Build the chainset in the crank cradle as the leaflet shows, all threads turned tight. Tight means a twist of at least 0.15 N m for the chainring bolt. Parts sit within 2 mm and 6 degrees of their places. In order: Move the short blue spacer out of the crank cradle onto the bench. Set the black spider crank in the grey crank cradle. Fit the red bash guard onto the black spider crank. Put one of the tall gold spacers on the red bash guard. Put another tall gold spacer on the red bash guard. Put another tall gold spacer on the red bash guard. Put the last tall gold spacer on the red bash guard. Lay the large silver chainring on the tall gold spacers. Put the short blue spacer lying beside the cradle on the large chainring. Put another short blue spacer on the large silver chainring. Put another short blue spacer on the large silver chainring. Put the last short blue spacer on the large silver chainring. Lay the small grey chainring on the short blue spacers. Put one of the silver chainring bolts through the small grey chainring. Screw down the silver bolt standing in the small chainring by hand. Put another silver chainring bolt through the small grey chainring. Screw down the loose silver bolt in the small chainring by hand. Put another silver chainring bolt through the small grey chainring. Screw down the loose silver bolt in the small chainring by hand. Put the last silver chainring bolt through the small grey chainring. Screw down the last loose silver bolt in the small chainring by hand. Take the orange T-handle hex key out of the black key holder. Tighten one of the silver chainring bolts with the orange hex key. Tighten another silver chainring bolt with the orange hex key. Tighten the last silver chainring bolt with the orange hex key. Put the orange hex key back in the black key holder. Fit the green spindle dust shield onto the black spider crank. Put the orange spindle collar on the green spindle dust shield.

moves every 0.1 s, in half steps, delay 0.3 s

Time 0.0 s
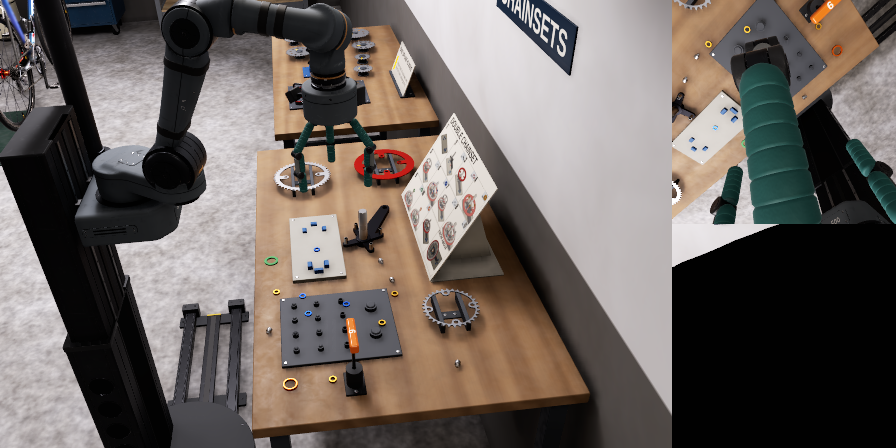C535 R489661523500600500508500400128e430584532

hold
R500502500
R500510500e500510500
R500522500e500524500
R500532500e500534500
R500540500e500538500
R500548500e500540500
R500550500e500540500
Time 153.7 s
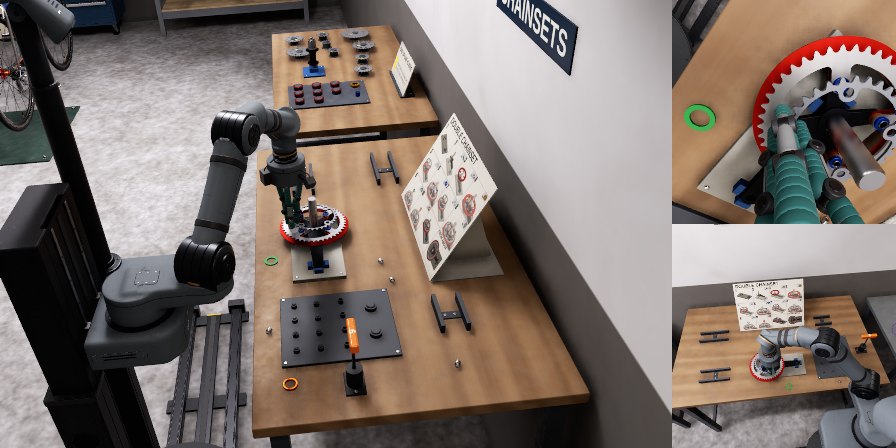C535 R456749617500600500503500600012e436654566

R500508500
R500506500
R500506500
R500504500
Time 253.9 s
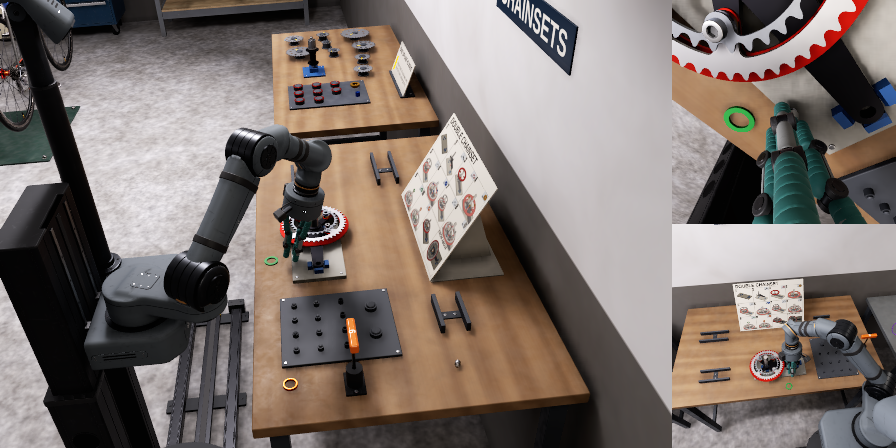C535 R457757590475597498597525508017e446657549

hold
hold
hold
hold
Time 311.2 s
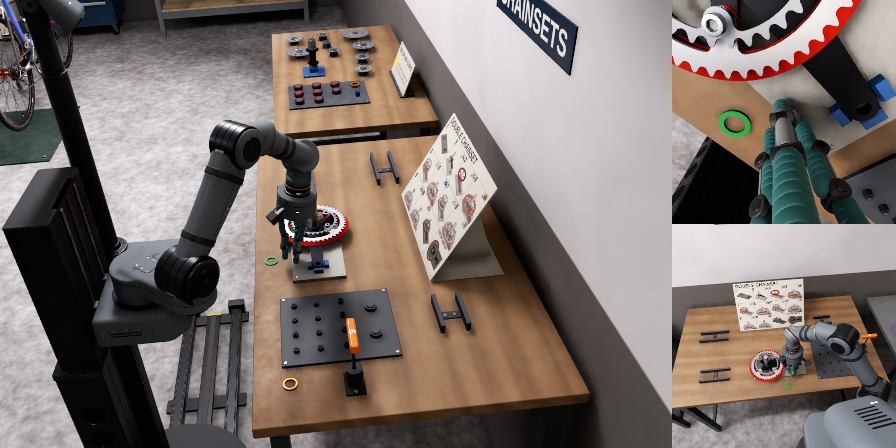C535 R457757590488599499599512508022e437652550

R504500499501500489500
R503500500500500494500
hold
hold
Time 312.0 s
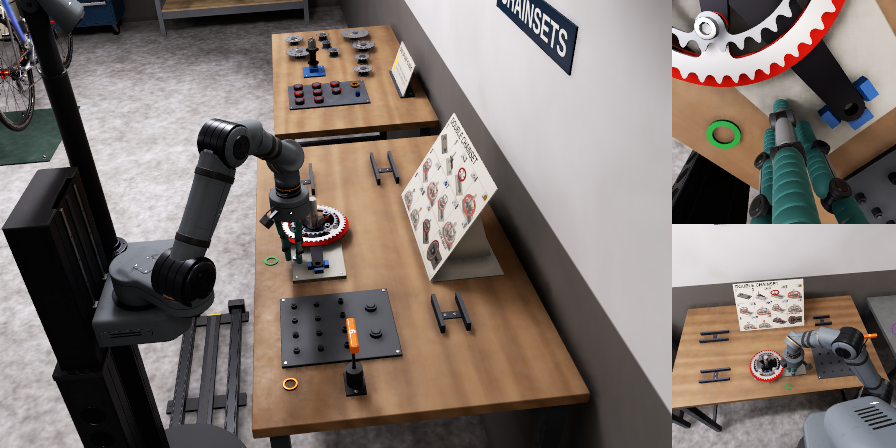C535 R459757590500600500600500508021e432650548

hold
hold
R500484497500500500496
R501464502500498500500
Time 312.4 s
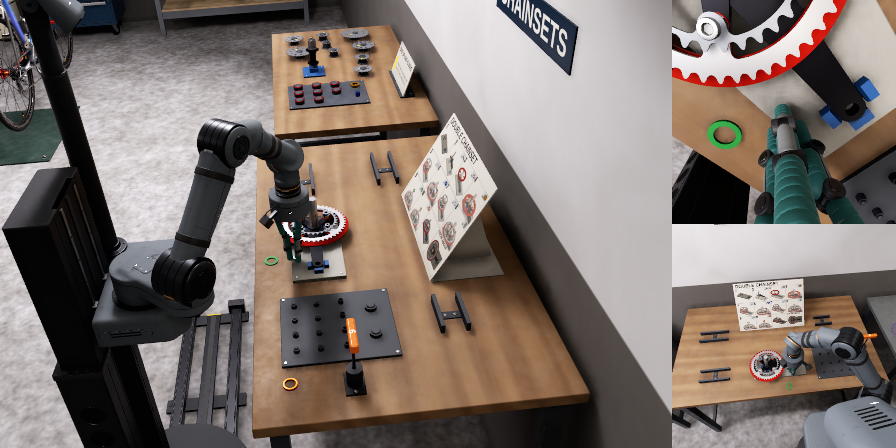C535 R458757590500600500600500508013e432650548

R509448516500486500500
R517442535500470500500
R527434559500450500500
R534426574499436498500
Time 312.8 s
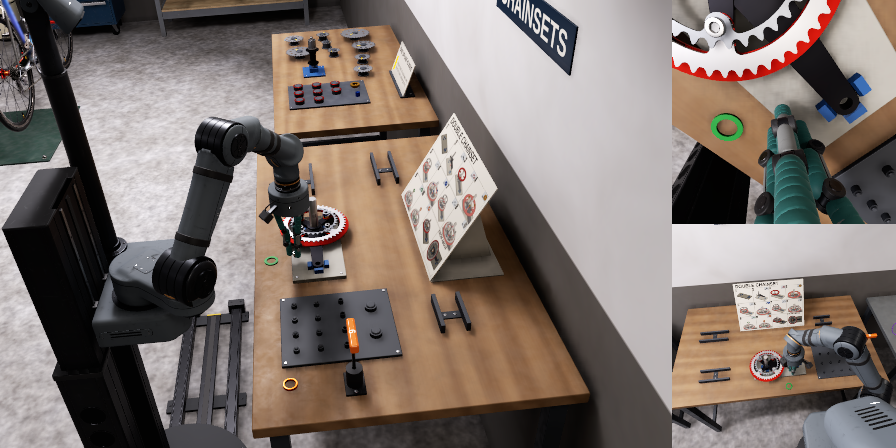C535 R460749592500600500599500516012e431648547

R538424584499430498500
R542432588500426500500
R545456596500416500500
R549482603500408497500
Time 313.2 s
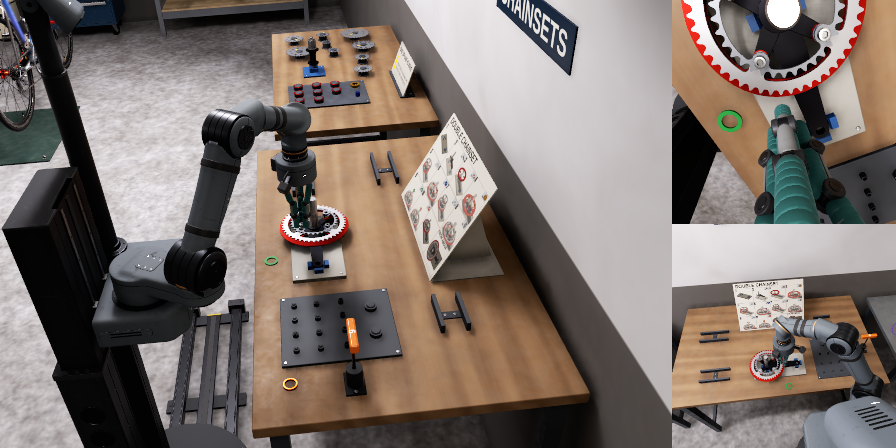C535 R467732608500600500580500560012e436648557

R548506601500410497500
R541526591500420497500
R527556556503450497500
R512578524
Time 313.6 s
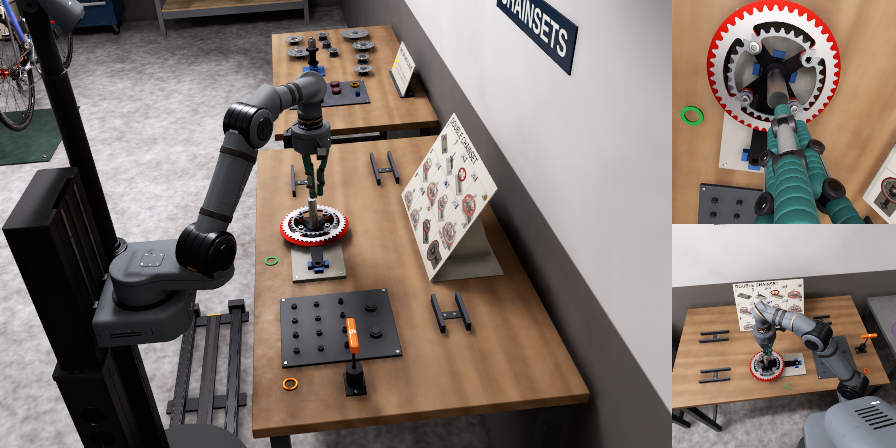C535 R477730630499600499527501596012e444655578

R505566503
R502544499502500499500
R500524500e503514497
hold
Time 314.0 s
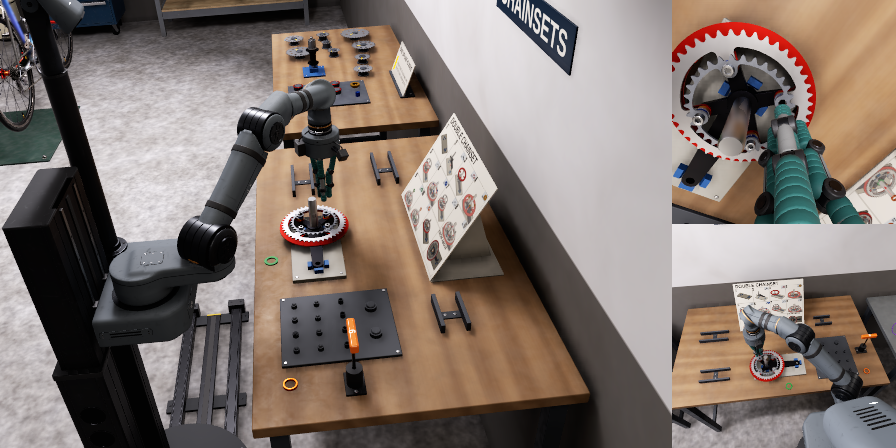C535 R480743634500600500513500599012e447663586

hold
hold
R500502500
R500506500
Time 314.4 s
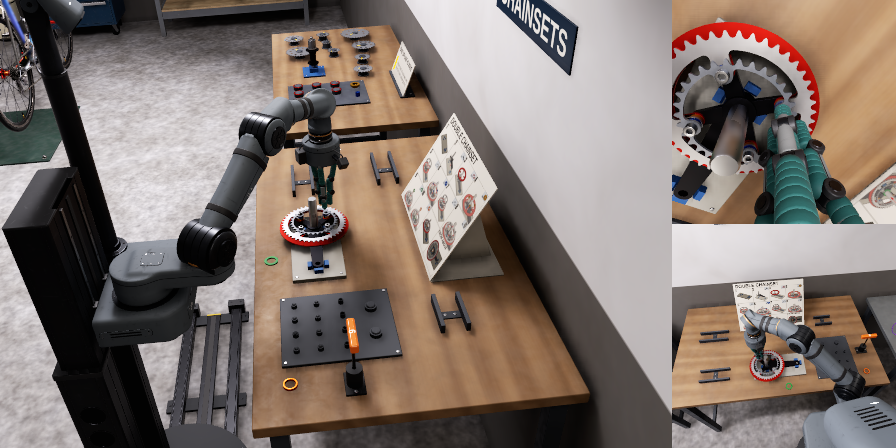C535 R479745635500600500512500599012e448665585

R500510500
R500512500
R500510500
R500510500
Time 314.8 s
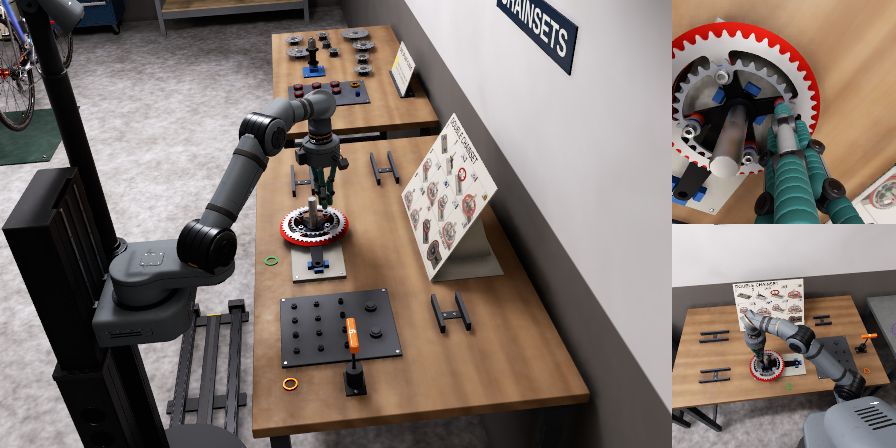C535 R479746635500600500513500599012e448665585

R499508498
hold
R500502500
hold
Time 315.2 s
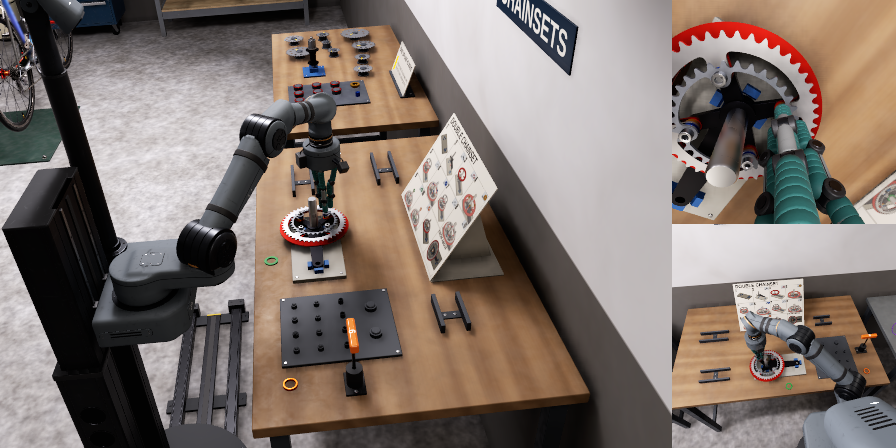C535 R479749634500600500513500599012e448666585

R501504502
hold
R500502500
R500502500
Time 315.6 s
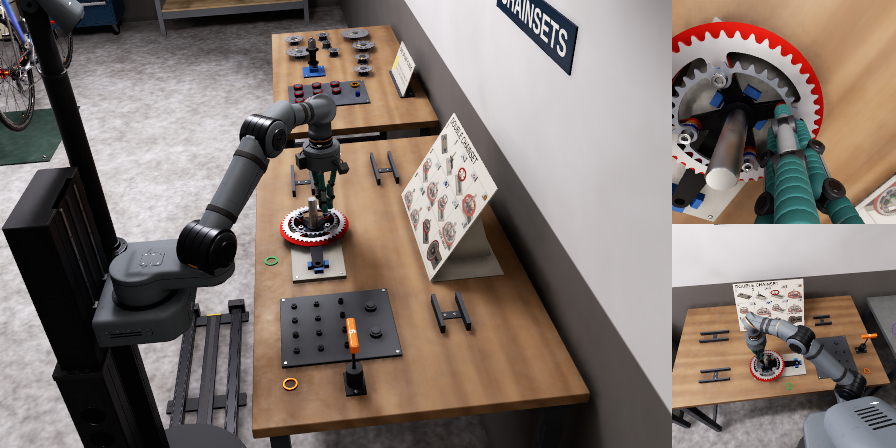C535 R479749635500600500513500599012e448666585

R500504500
R500504500
R500500500
hold
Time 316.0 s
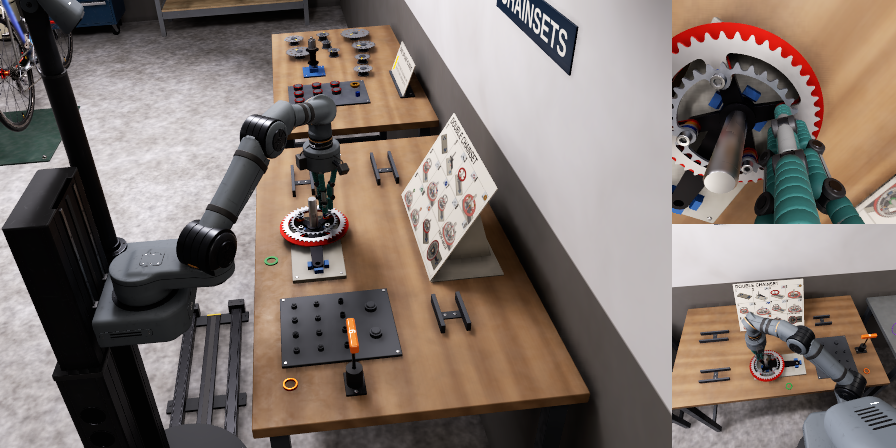C535 R479750635500600500512500599012e448666585

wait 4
R500500500500526500500
R500502500500556500500
R502502499500584500500
R502502499500602500500
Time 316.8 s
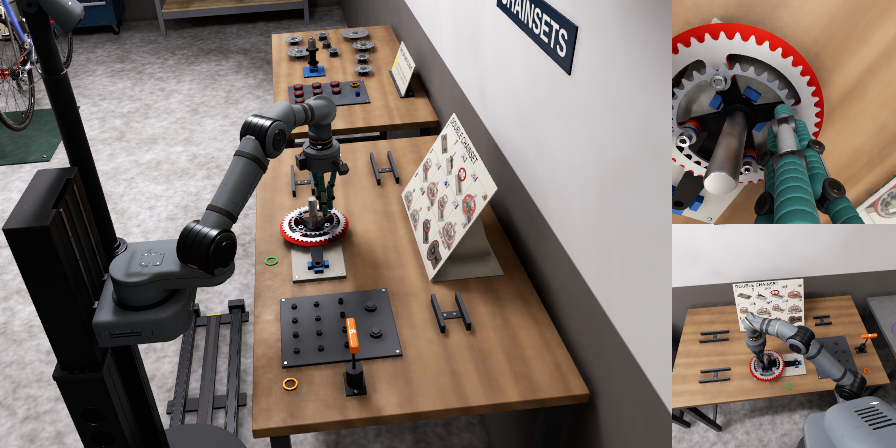C535 R479750635500600500526500596012e448666585

R502502499498610501500
R500502500500612503500e503510497
R500502500501614502500
R500502500500614500500
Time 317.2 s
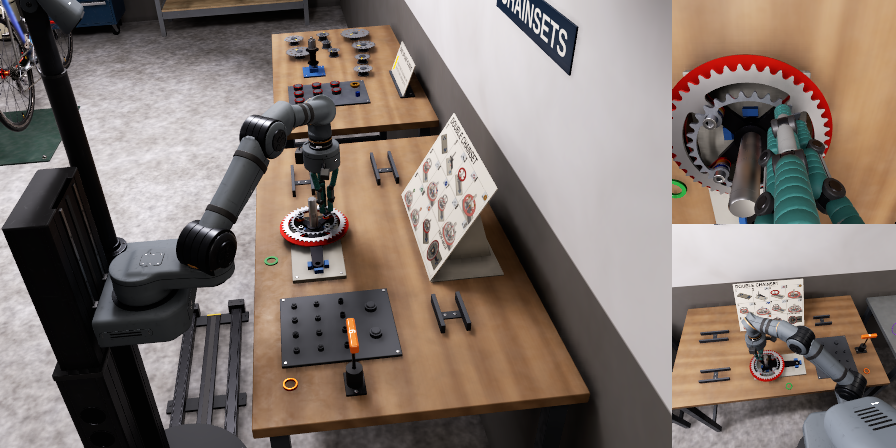C535 R479750635500600499586500551012e448667585

R502502499500612500500
R502502499500612500500e502512496
R502502499500612500500
R502502499501614502500
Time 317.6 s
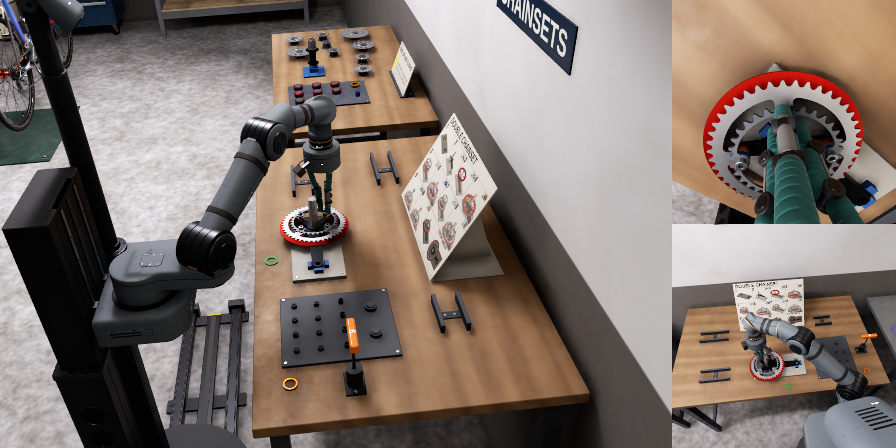C535 R479750635500600500598500478012e448668585

R502502499501614502500
R500502500498614501500
R500502500498612501500e501512502
R500502500500612500500
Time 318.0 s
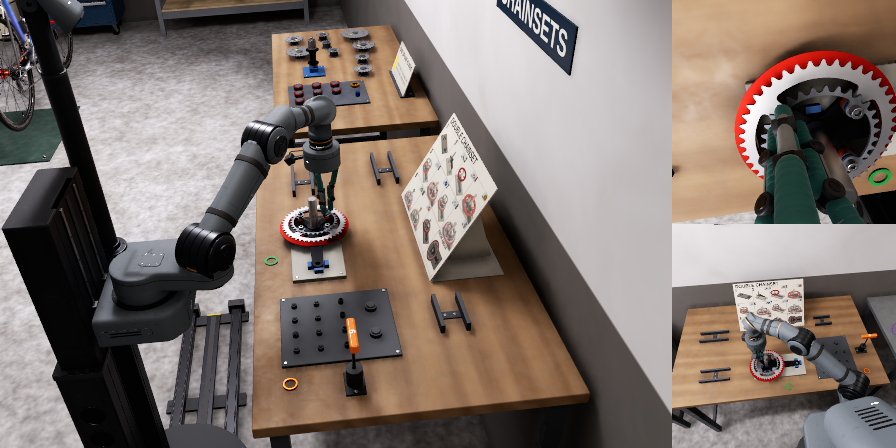C535 R479750635500600500547500412012e448670584

R502502499500612500500
R502502499500614500500e503516500
R500502500500614500500
R500502500500612500500
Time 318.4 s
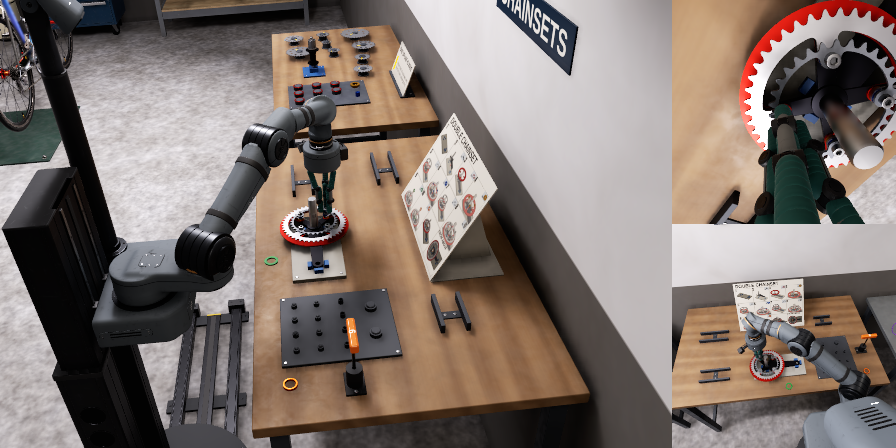C535 R479750635500600500454500411012e449672584

R500502500500612500500
R500502500498612501500e500520497
R500502500498614501500
R500502500500614500500
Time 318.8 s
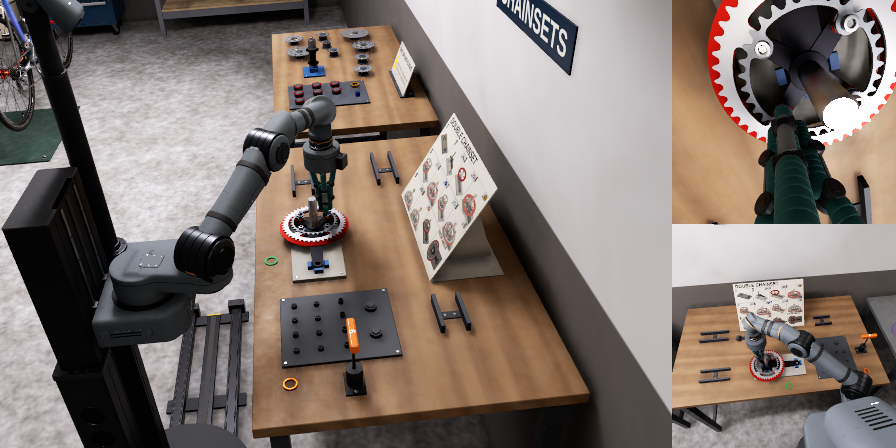C535 R479750635500600500403500477012e449675584

R500500500500612500500
R500502500501604502510
R500500500500566500507
R500500500
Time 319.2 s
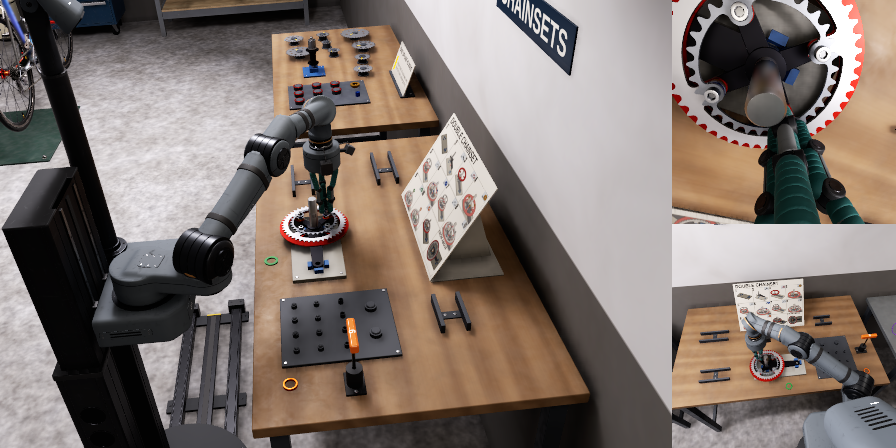C535 R479750635500600500419500558012e449678584

hold
R500500500500496500500
R500500500501474502500
R500500500500446500500
